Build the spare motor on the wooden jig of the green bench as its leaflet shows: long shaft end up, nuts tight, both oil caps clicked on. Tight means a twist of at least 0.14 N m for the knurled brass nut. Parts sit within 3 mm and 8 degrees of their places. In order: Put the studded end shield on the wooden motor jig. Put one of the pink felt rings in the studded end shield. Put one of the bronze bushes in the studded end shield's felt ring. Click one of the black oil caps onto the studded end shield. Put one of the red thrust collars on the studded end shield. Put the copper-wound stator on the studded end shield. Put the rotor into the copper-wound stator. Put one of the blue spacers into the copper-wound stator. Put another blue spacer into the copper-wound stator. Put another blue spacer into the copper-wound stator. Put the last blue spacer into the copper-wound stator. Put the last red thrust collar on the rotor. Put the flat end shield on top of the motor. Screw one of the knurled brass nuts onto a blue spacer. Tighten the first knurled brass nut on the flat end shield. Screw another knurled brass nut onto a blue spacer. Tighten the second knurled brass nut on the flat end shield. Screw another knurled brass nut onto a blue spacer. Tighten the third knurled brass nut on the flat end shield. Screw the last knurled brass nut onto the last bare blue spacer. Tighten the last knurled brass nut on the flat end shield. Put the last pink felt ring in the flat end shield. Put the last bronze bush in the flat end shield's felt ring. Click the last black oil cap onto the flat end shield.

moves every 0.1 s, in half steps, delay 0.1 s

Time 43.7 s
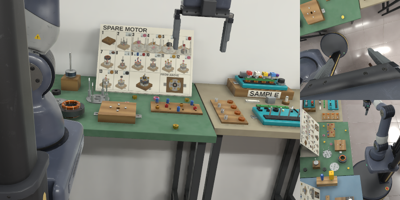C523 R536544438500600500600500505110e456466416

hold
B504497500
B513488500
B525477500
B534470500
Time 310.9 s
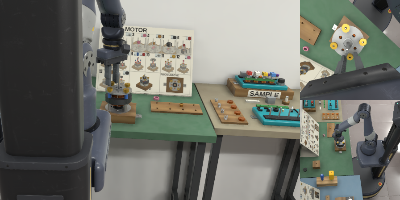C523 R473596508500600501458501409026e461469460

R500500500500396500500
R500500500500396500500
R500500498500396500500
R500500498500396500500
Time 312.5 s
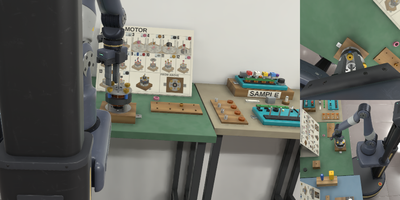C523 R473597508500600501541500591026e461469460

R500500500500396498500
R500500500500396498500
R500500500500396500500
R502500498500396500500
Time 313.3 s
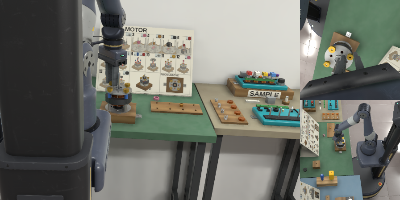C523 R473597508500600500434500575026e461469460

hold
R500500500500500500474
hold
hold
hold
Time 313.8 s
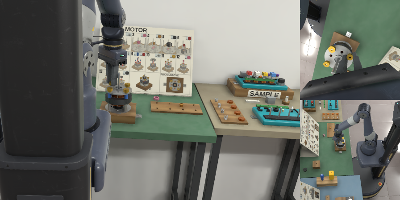C523 R473597508501600500434500575019e461469460

R500500498500524500500
R500500498500566500500
R500500498500594500500
R500500498500604500500
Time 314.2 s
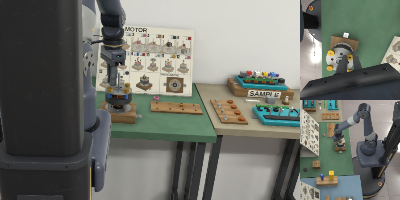C523 R473597508500600500470500595019e461469460

R500500498500602500500
R500500498500604500500
R500500498500606500500
R500500498500604500500
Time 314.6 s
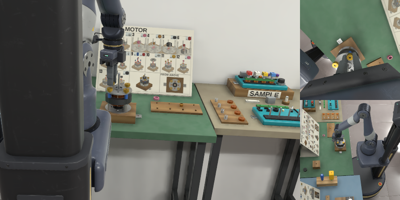C523 R473597508500600500547500589019e461469461

R500500500500602500500
R500500500500602500500
R500500500502606500500
R500500500500606500500
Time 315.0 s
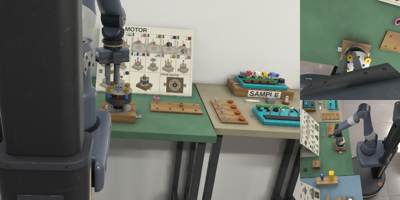C523 R473597508500600500595500531019e461469460

R500500498500606500500
R500500498500604500500
R500500498500602500500
R500500498500604500500
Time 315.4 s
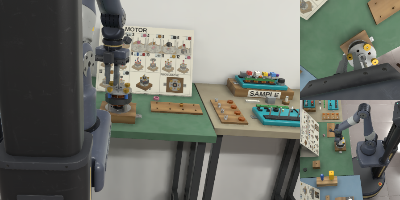C523 R473597508500600501589500455019e461469460

R500500498500606500500
R500500498500606500500
R500500498500602500500
R500500498500604500500
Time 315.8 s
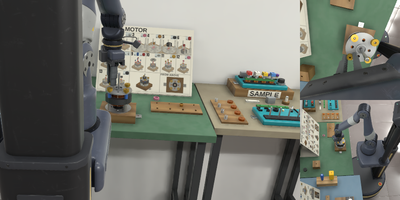C523 R473597508500600500530500405019e461469460

R500500498500604500500
R500500498500604500500
R500500498500604500500
R500500498500606500500
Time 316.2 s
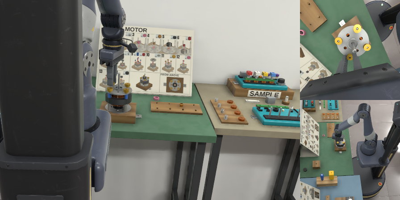C523 R473597508500600500454501411019e461469460

R500500498500604500500
R500500498500604500500
R500500498500604500500
R500500498500604500500
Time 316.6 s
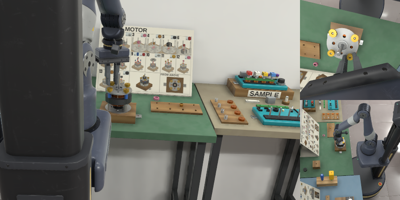C523 R473597509500600500405500470019e461469461

R500500498500580500500
R500500498500538500500
R500500498500510500500
hold
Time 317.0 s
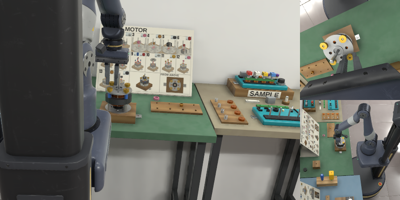C523 R473597509500600500400500506019e461469461

hold
R500500498500500500510
R500500498500500500507
hold
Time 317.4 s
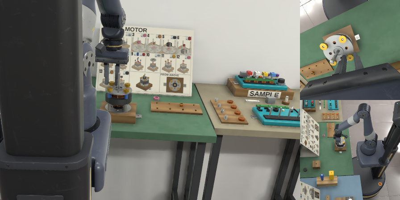C523 R473597508500600500400500507026e461469461

hold
R502498500500476500500
R502498500500434500500
R500500500500404500500
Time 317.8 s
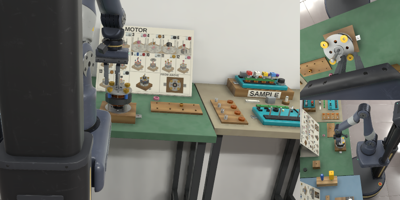C523 R474597508500600500401500484026e461469461

R500500500500396500500
R500500500500396500500
R500498500500398500500
R500498498500396500500
